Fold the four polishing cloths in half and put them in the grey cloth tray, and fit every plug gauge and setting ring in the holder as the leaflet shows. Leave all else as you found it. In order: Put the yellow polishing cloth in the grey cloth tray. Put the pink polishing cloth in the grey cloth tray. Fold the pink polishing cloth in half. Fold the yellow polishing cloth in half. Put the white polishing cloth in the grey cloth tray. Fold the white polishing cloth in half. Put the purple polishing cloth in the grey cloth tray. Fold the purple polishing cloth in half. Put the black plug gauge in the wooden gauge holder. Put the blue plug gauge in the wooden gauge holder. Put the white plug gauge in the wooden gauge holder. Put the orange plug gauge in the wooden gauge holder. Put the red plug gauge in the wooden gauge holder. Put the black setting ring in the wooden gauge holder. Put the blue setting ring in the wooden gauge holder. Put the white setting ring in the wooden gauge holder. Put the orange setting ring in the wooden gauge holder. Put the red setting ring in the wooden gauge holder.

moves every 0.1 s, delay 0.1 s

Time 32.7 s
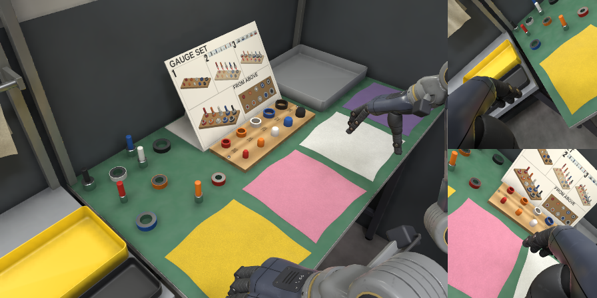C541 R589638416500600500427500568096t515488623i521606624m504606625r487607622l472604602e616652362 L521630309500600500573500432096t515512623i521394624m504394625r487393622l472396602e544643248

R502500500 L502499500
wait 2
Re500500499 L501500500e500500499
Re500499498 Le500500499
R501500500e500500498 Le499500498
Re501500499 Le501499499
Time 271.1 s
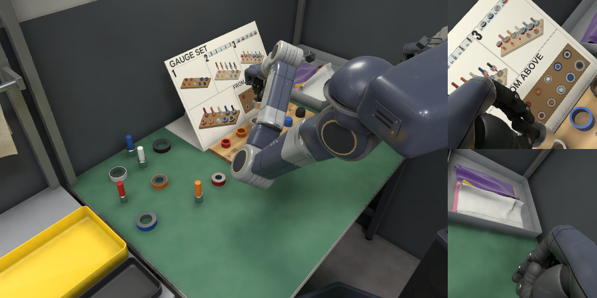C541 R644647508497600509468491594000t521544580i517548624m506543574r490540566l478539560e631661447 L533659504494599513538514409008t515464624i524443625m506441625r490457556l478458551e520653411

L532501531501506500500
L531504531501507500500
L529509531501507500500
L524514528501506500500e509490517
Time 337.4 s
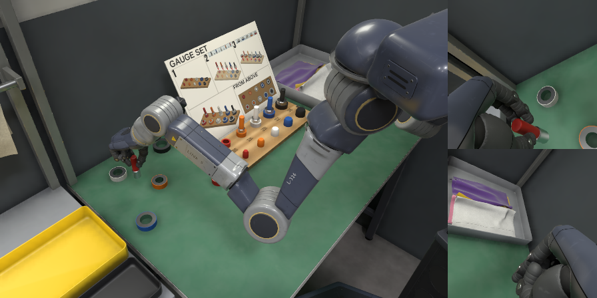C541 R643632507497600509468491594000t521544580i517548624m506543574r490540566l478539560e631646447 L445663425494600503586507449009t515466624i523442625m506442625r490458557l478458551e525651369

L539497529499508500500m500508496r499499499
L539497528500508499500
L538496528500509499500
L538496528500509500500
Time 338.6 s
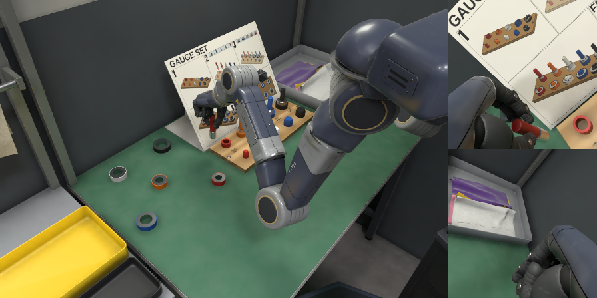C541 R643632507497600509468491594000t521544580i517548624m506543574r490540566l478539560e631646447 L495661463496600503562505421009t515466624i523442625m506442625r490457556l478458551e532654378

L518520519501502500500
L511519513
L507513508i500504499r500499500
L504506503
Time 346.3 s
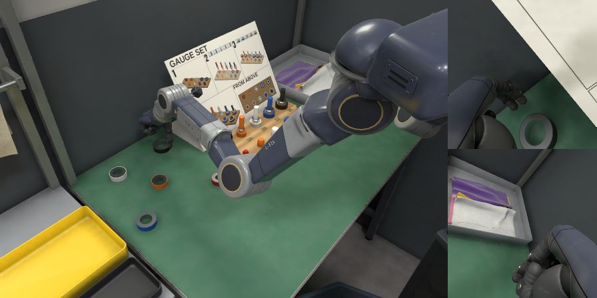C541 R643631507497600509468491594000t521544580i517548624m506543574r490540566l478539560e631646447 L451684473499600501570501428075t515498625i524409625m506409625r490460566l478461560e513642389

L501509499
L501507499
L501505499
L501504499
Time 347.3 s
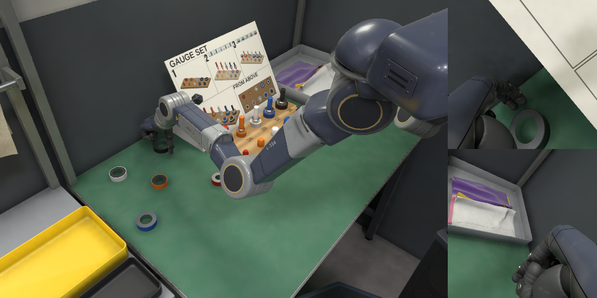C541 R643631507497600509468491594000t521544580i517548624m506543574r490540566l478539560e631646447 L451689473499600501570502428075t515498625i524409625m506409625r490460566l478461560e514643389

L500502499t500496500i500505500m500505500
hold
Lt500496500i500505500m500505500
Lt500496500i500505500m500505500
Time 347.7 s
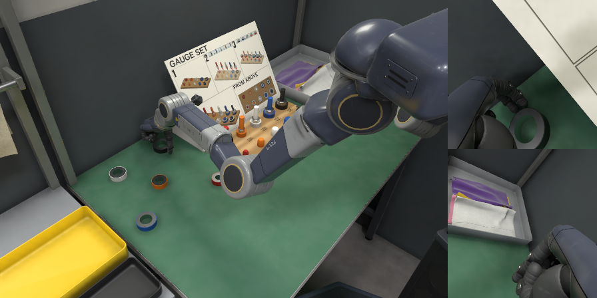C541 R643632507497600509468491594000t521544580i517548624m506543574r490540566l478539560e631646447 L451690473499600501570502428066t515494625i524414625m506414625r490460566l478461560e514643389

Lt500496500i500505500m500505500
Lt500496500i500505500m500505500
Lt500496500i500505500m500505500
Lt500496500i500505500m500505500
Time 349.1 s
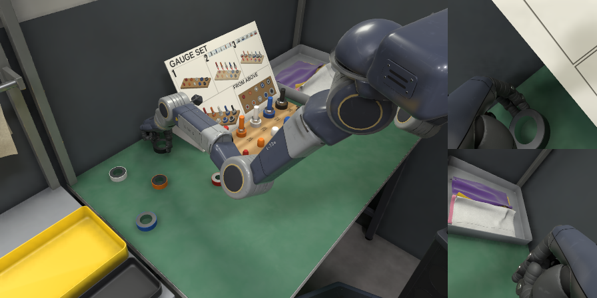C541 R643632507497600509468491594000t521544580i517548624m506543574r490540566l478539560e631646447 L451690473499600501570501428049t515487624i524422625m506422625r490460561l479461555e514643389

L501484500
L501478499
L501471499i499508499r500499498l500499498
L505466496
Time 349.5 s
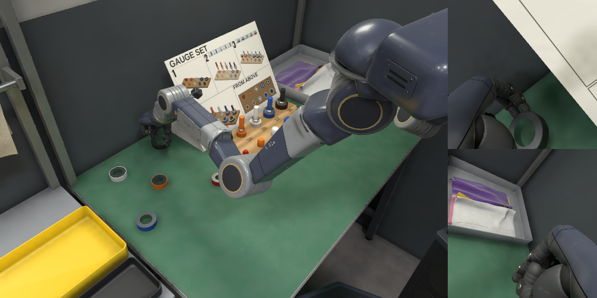C541 R643631507497600509468491594000t521544580i517548624m506543574r490540566l478539560e631646447 L451681473499600501570502428048t516486624i524425625m506422625r490459558l479460553e512642389

L513464492500501500500
L521470485500503500500t500482497i499506499r499499499l500499499e503504488
L529480479499504500500
L535489475499505500500
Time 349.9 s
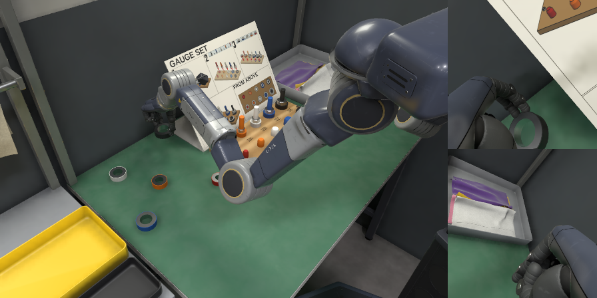C541 R643631507497600509468491594000t521544580i517548624m506543574r490540566l478539560e631646447 L459669467498600501567502426048t515486624i524424625m506422625r490458556l478459551e515644384

L536493474500505500500
L536493474500505499500
L537494475499506499500
L538494477499506500500
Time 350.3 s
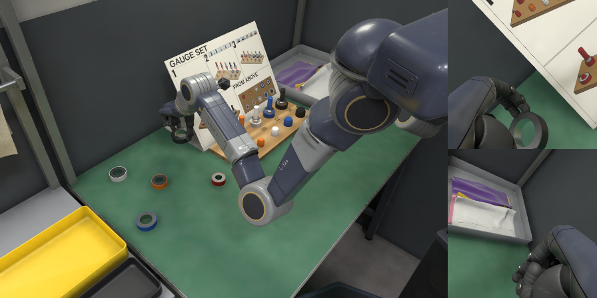C541 R643631507497600509468491594000t521544580i517548624m506543574r490540566l478539560e631646447 L474666456498600501561502421048t515486624i524424625m506422625r490458556l478459551e527652377

L539494480500506500500
L541495488500506499500
L543497497499506499500
L544498506499505499500e516505498
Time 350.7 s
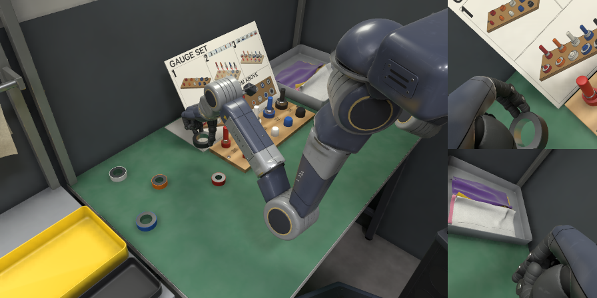C541 R643631507497600509468491594000t521544580i517548624m506543574r490540566l478539560e631646447 L489664451499600502555502417048t515486624i524424625m506422625r490458556l478459551e537656374

L542499513500505500500e509503500
L540499517500505500500e505501502
L540499519500505499500e502500504
L539499519500505499500e498500505
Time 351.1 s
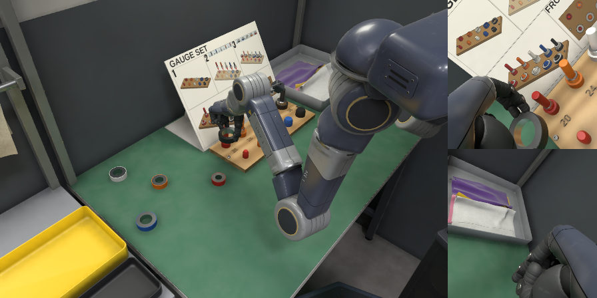C541 R643631507497600509468491594000t521544580i517548624m506543574r490540566l478539560e631646447 L509664458499600502548502412048t515486624i524424625m506422625r490458556l478459551e543657374

L539500518500505500500e495500506
L538499520500505500500
L537499522500505500500
L535500524500505500500
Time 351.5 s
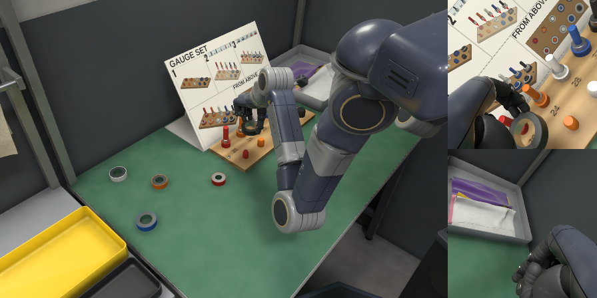C541 R644632507497600509468491594000t521544580i517548624m506543574r490540566l478539560e631646447 L526664467499600501542501409048t515486624i524424625m506422625r490458556l478459551e539657378

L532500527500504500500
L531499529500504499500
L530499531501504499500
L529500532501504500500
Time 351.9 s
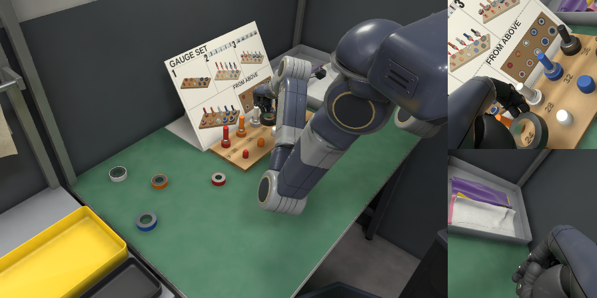C541 R643632508497600509468491594000t521544580i517548624m506543574r490540566l478539560e631646447 L539664480500600501536501407048t515486624i524424625m506422625r490458556l478459551e532653390

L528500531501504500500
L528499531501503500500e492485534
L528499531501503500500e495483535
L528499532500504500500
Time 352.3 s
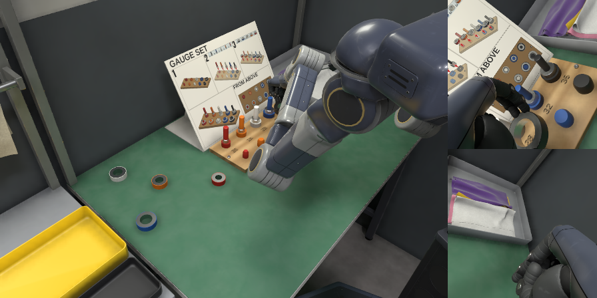C541 R644632507497600509468491594000t521544580i517548624m506543574r490540566l478539560e631646447 L552664495499600501531502405041t515481624i523426625m506425624r490458556l478459551e528646405

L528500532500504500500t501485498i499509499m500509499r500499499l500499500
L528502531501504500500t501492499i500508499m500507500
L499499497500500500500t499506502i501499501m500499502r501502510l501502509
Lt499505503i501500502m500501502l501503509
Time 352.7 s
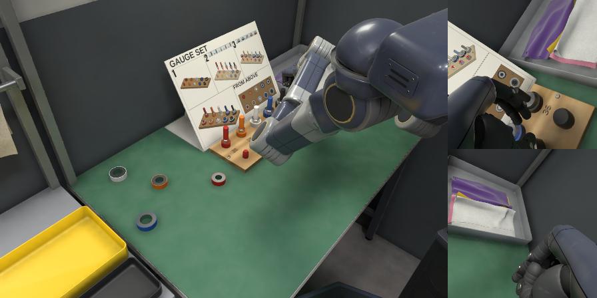C541 R644632508497600508468491594000t521544580i517548624m506543574r490540566l478539560e631646447 L560665504499600500527501404017t516467622i523435624m506435624r490458557l478459552e530642414

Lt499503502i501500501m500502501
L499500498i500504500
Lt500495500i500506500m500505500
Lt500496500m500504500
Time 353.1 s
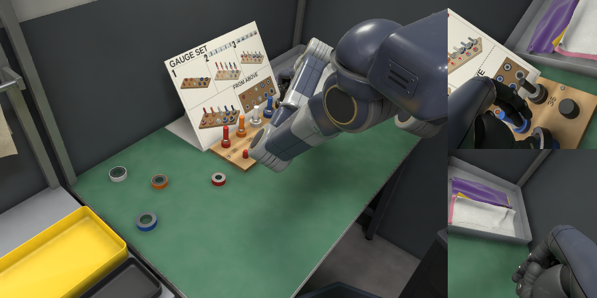C541 R644632507497600509468491594000t521544580i517548624m506543574r490540566l478539560e631646447 L558664502499600501528501404018t515470624i524436625m506437625r491460566l479461560e530643412

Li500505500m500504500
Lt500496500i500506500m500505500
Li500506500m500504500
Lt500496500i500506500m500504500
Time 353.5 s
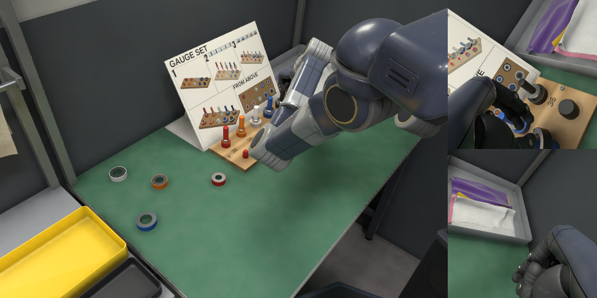C541 R644632507497600509468491594000t521544580i517548624m506543574r490540566l478539560e631646447 L558664502499600501528501404009t515466624i524442626m506442625r491460566l479461560e530643412

Lt500496500i500506500m500505500
Lt500496500
Lt500503500i500497500m500495500
L499499499500501500500t500513500i500485500m500485500
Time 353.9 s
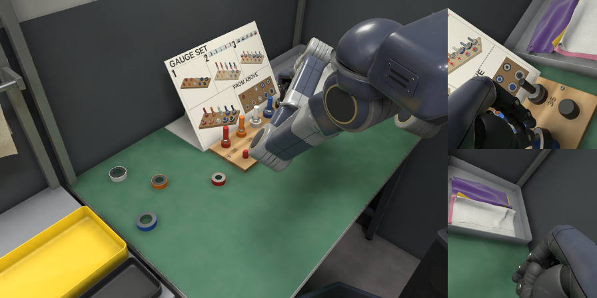C541 R644632508497600509468491594000t521544580i517548624m506543574r490540566l478539560e631646447 L558664502499600501528501404000t515461624i524448626m506447625r491460566l479461560e530643412

L498500498500503499500t500521500i500479500m500478500
L498500498500506498500t500526500i500474500m500474500
L497500498500508498500t500524500i500474499m500476500
L496500498501510498500
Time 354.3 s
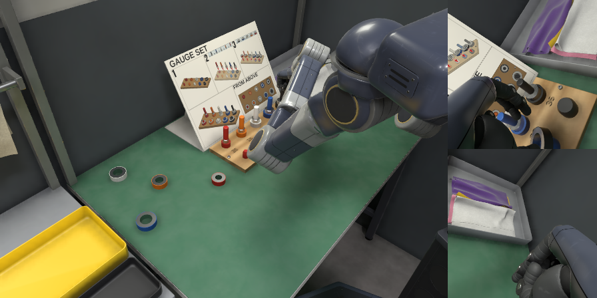C541 R644632507497600509468491594000t521544580i517548624m506543574r490540566l478539560e631646447 L557665502501600500520500402055t515488625i524419626m506417625r491460566l479461560e528643410

L495500498501511497500
L495499498500512497500
L496499498500512498500
L496500499501512498500e491497496
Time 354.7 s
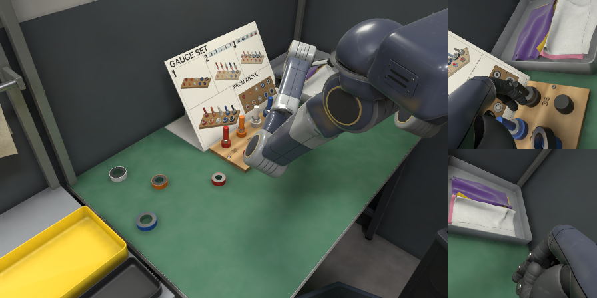C541 R644632507497600509468491594000t521544580i517548624m506543574r490540566l478539560e631646447 L555665501505600500505500400072t515496624i524410625m506410625r491460566l479461560e527644408

L495501498501512497500
L495502498500511497500
L496504498500511497500
L497509498500508498500
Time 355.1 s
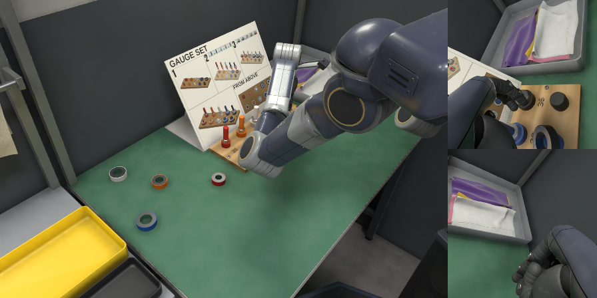C541 R644632507497600509468491594000t521544580i517548624m506543574r490540566l478539560e631646447 L553666501509600500485501401072t515497624i524410625m506410625r491460566l479461560e523643406

L498515498500505499500
L500516499500503499500
L500512499
L500511499
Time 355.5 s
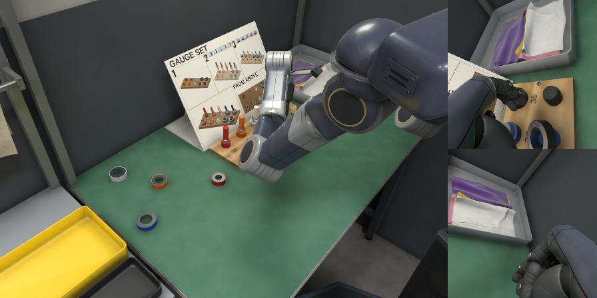C541 R644632507497600509468491594000t521544580i517548624m506543574r490540566l478539560e631646447 L553672501511599499480501402072t515497624i524410625m506410625r491460566l479461560e524644404

L500511499
L500511499
L500511499
L500511499
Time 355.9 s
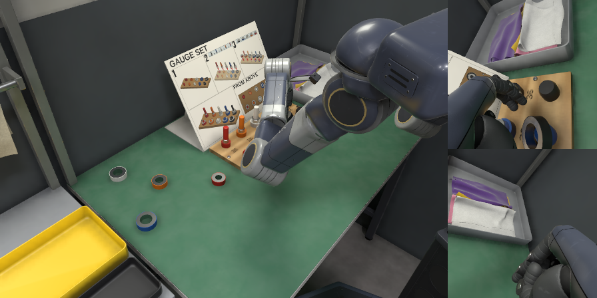C541 R644632507497600509468491594000t521544580i517548624m506543574r490540566l478539560e631646447 L552677501510599499480501402072t515497624i524410625m506410625r491460566l479461560e525645402

L501511499
L501509499
L500507499
L500506499
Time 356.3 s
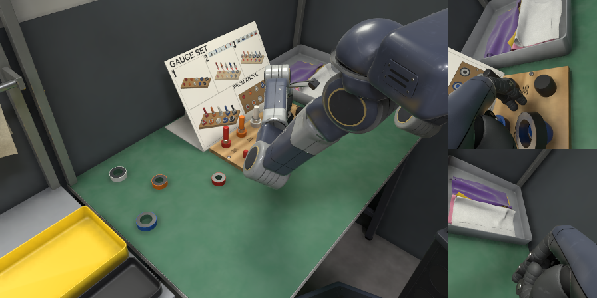C541 R644632507497600509468491594000t521544580i517548624m506543574r490540566l478539560e631646447 L552682501510599499480501402072t515497624i524410625m506410625r491460566l479461560e526647401

L500504499
L501502499
hold
hold
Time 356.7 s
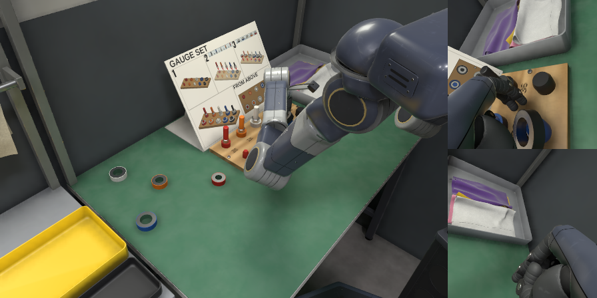C541 R644632507497600509468491594000t521544580i517548624m506543574r490540566l478539560e631646447 L553683501510599499480501402072t515497624i524410625m506410625r491460566l479461560e527647401

hold
L500499498t500495500i500507500m500505500
L500498497
Lt500495500i500506500m500505500
Lt500495500i500506500m500505500
Li500506500m500505500
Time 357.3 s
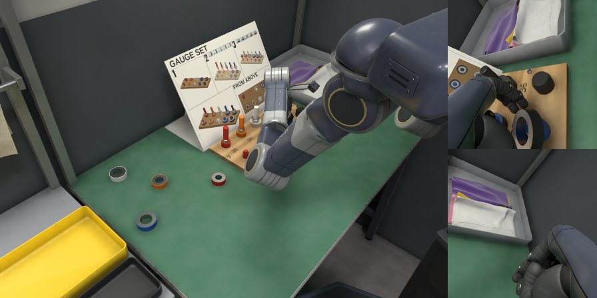C541 R644632507497600509468491594000t521544580i517548624m506543574r490540566l478539560e631646447 L553683500510599499480501402062t515492624i524417625m506414625r491460566l479461560e527647400

Lt500496500m500505500
Lt499496500i499500500m500505500
Lt499496500m500505500
Lt500501500i500499500m500502500
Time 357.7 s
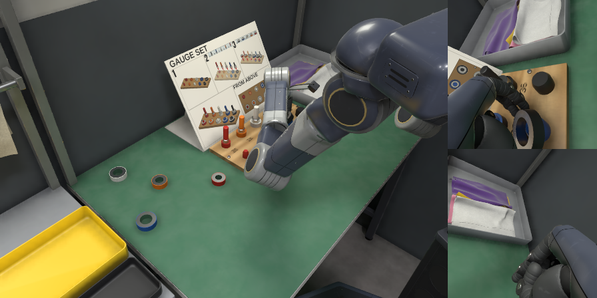C541 R644632507497600509468491594000t521544580i517548624m506543574r490540566l478539560e631646447 L553683500510599499480501402053t515488624i523420625m506421625r491460566l479461560e527647400

Lt501491499i500505500m500504499r499500499l500500499
Lt501481497i500510499m500509498r500500497l501500497
Lt502473495i499514498m500512497
Lm500512497r500500497
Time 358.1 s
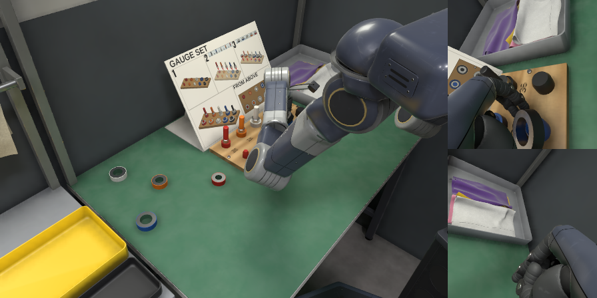C541 R644632507497600509468491594000t521544580i517548624m506543574r490540566l478539560e631646447 L553683500510599499480501402049t516486624i524422625m506421625r490460564l479461557e527647400

Lt501473495i498514498m500514497r500500497l501500497
Lm500514496
Lr500500497
Lr500500497l500500498
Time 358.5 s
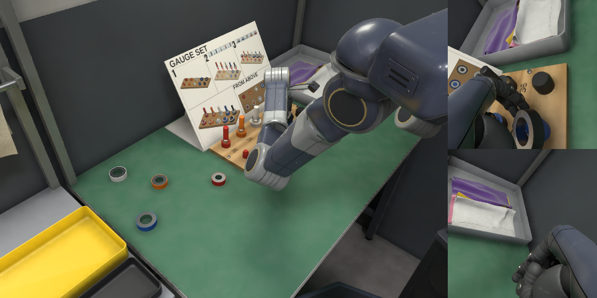C541 R644632507497600509468491594000t521544580i517548624m506543574r490540566l478539560e631646447 L553683500510599499480501402049t515486624i524422625m506422625r491460561l480461555e527647400

hold
hold
L500497499r499499498l500499498
L499495499
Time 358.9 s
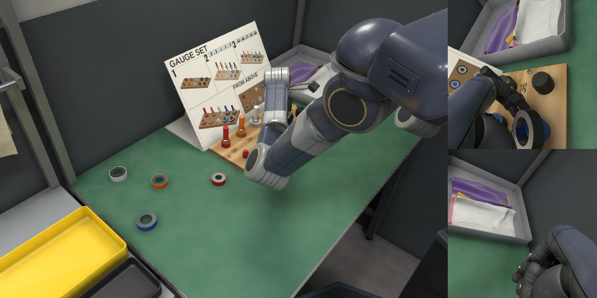C541 R644632507497600509468491594000t521544580i517548624m506543574r490540566l478539560e631646447 L553683500510599499480501402049t515486624i524422625m506422625r490460558l479461553e527647401

L499492499
L500490499
L501489500500498503500r500498499l500499499
L503489501500497505500
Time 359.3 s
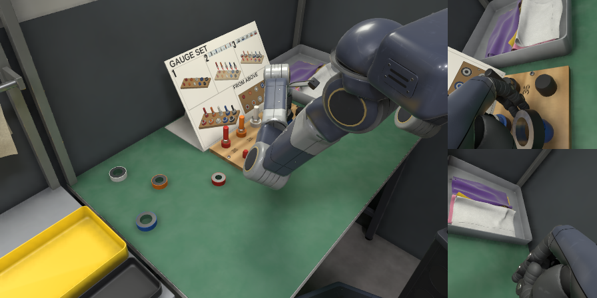C541 R644632507497600509468491594000t521544580i517548624m506543574r490540566l478539560e631646447 L552679500509600499481501402049t515486624i524423625m506422625r490459557l479460551e526647401

L505490501500497506500
L506492501500497507500
L506494501501497507500e499496508
L506494501501497507500e499496508
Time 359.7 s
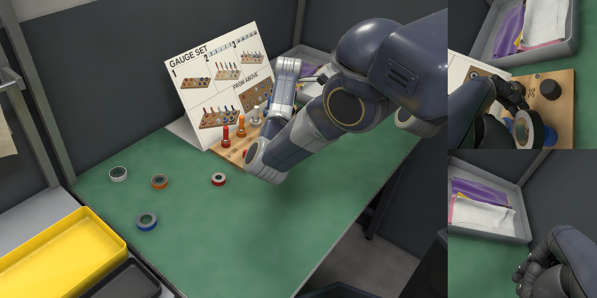C541 R644632508497600509468491594000t521544580i517548624m506543574r490540566l478539560e631646447 L554676501499600500486500401049t515486624i524423625m506422625r490458556l478459551e526645404

L506495502500496507500e501496510
L507496502500496507500e503495512
L507497503500496508500
L507498504500496508500t503473495l500499500
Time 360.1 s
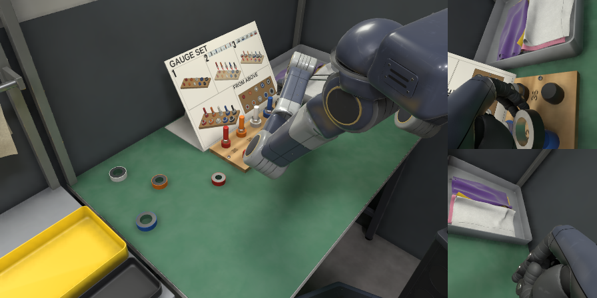C541 R644632507497600509468491594000t521544580i517548624m506543574r490540566l478539560e631646447 L556675503488599499492498400049t515486624i524423625m506422625r490458556l478459551e527644409

L508499504501497507500
L508499504501497507500
L508500505500496507500
L508500505500496507500
